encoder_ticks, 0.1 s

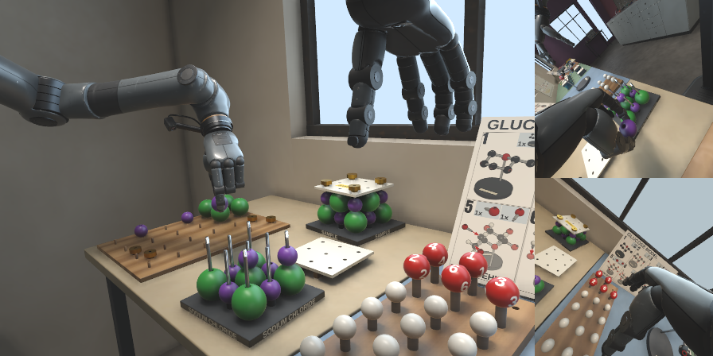R joints -5 135 -15 134 65 -21 72, 502 -340 293, 0 0 -100, 100 0 0, 96, tips 17 -13 122, 29 106 123, 6 107 125, -18 107 121. L joints 47 46 -50 98 96 -73 -58, 519 65 142, 0 0 -100, 29 96 0, 15, tips 16 -24 123, 25 -66 125, 6 -45 64, -13 -42 57. Torso joints 735. Base. Camera 174 -570 329, 57 80 -20, 80 -59 -8
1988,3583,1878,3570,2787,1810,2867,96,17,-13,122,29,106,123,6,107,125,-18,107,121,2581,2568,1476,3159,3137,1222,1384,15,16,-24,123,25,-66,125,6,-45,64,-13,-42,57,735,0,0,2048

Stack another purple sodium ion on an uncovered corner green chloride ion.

1985,3578,1878,3569,2780,1808,2869,96,17,-13,122,29,106,124,6,107,125,-18,107,121,2647,2484,1443,3101,3146,1187,1355,0,17,-33,121,24,-57,122,6,-45,64,-13,-41,58,736,0,0,2048
